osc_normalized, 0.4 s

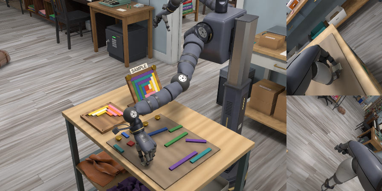R 437 53 341, 0 0 -100, 100 0 0, 96, tips 15 -12 123, 21 106 124, 4 106 125, -13 107 122, -28 104 102. L -75 841 24, 0 0 -100, 99 -16 0, 5, tips 15 -33 123, 15 -64 125, 6 -43 73, -10 -40 65, -22 -39 59. Base. Camera -773 1639 992, 57 -65 -51, -76 -65 -2

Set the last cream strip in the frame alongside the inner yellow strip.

[0.000, 0.000, 0.000, 0.000, 0.000, 0.000, -1.00, 0.000, 0.000, 0.000, 0.000, 0.000, 0.000, 0.000, 0.000, 0.000, 0.000, 0.000, 0.000, 0.000, 0.000, 0.000, 0.033, -0.016, 0.140, -0.006, 0.002, -0.056, 1.00, 0.000, 0.000, 0.000, 0.000, 0.000, 0.000, 0.001, -0.001, -0.014, 0.000, 0.000, -0.014, 0.001, -0.002, -0.010, 0.000, 0.000, 0.000]
